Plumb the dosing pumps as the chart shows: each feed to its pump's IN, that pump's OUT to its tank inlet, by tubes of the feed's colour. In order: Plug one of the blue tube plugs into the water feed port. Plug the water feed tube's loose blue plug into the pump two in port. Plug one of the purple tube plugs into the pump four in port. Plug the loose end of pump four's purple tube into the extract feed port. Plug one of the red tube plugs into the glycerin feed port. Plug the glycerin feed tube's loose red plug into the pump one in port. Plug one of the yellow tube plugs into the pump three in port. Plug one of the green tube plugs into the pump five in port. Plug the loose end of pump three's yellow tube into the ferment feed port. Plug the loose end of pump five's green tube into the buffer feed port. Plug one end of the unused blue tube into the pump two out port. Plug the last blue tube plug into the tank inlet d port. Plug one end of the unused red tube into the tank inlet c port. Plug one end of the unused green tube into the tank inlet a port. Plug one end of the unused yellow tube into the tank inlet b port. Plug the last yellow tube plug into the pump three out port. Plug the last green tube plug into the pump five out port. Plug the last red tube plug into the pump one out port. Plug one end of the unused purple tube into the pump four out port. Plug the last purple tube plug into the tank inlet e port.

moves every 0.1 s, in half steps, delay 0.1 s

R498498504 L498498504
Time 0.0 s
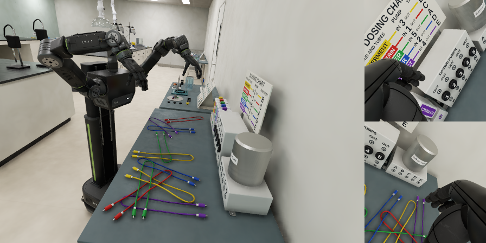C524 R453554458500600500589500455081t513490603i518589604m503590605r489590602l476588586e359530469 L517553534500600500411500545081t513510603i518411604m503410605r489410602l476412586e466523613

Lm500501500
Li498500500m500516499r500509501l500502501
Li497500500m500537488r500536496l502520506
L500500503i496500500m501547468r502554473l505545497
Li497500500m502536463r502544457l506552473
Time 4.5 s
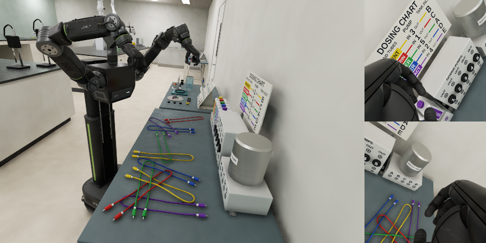C524 R453539458500600500589500455011t514523591i515556592m505537562r492534555l482533550e360518470 L516537534500600500411500545011t515477591i515444592m505463562r492466556l483468550e465511612

R497444502e503446500 L500444503e500448497
R498448501e502448499 L498448504e502448499
R500446503e503446500 L498448504e502448499
R498446504e503446500 L498448504e502448499
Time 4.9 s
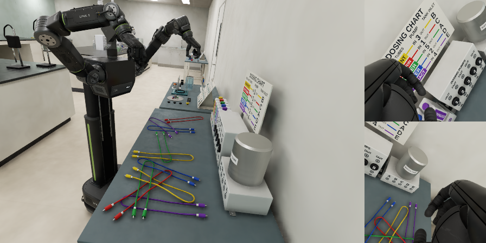C524 R453529458500600500589500455011t514523591i515556592m505537562r492534555l482533550e360509470 L516528534500600500411500545011t515477591i515444592m505463562r492466556l483468550e465502612

R498444504e503446500 L498446504e500448497
R498446504e503448500 L498446504e500450497
R498446504e504450499 L500446503e502452496
R500450503e504450499 L500450503e503452498
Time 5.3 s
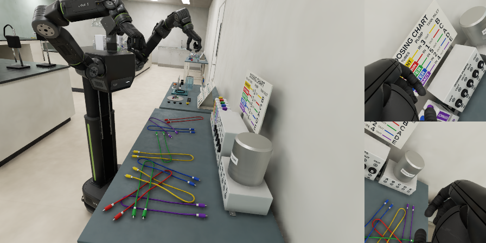C524 R453520458500600500589500455011t514523591i515556592m505537562r492534555l482533550e360499470 L516519534500600500411500545011t515477591i515444592m505463562r492466556l483468550e465493612

R500450503e503448498 L500450503e503450498
R500448503e502446499 L498448504e502448499
R498444504e503446500 L498446504e502448499
R498448504e502448499 L498448504e502448499
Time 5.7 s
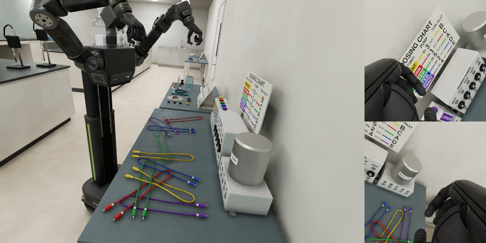C524 R453512458500600500589500455011t514523591i515556592m505537562r492534555l482533550e360491470 L517510534500600500411500545011t515477591i515444592m505463562r492466556l483468550e465484612

R498456504e500450497 L498456504e503450500
R498468504e500462497 L498470504e503460500
hold
L500492503
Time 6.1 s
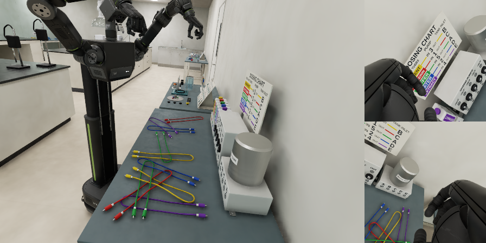C524 R453505458500600500589500455011t514523591i515556592m505537562r492534555l482533550e359482470 L516503534500600500411500545011t515477591i515444592m505463562r492466556l483468550e465476613

hold
hold
L497498502
hold
hold
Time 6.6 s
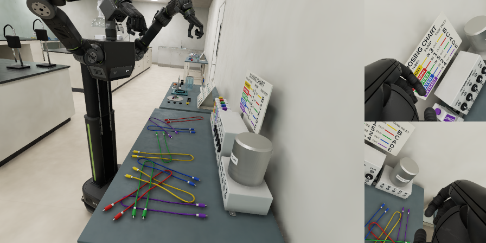C524 R453505458500600500589500455011t514523591i515556592m505537562r492534555l482533550e359481470 L517503534500600500411500545011t515477591i515444592m505463562r492466556l483468550e465475613

B501498501
B506494505
B512487510
B519479515
